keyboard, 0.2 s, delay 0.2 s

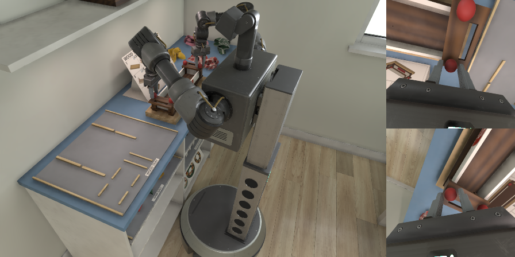R 68 805 1513, 0 100 0, -94 0 -35, 36. L -189 807 1170, 0 100 1, -39 1 -92, 36. Base. Camera 948, 2 67 74, 100 -3 0

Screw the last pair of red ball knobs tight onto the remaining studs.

R> q20 L> q20
